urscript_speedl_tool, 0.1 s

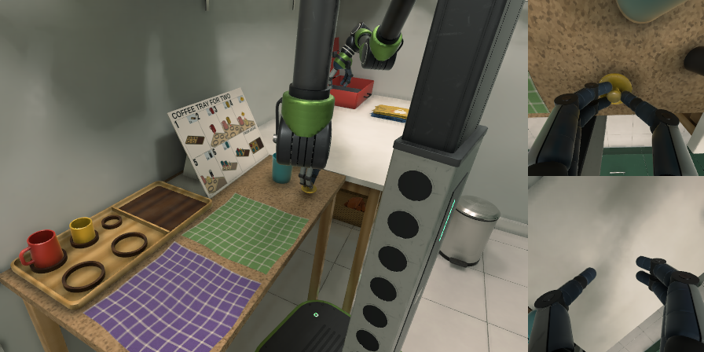R 361 342 1564, 0 96 29, 88 -13 45, 56, tips 0 -37 145, 12 36 147, -12 36 147. L 184 546 980, 0 100 0, 59 0 81, 10, tips 0 14 145, 12 -14 147, -12 -13 146. Base. Camera 592, 2 47 88, 100 -5 0

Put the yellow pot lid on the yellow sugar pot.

speedl(in_tool([0.000, 0.000, 0.000, 0.00, 0.00, 0.00]), a=5) # right
rq_move(142) # right
set_thumb([0.000, 0.000, 0.000]) # right
set_index([0.000, 0.000, 0.000]) # right
set_middle([0.000, 0.000, 0.000]) # right
speedl(in_tool([0.118, -0.191, -0.061, -0.01, -0.01, -0.36]), a=5) # left
rq_move(255) # left
set_thumb([0.000, 0.000, 0.000]) # left
set_index([0.000, 0.000, 0.000]) # left
set_middle([0.000, 0.000, 0.000]) # left
set_base([0.000, 0.000, 0.00])
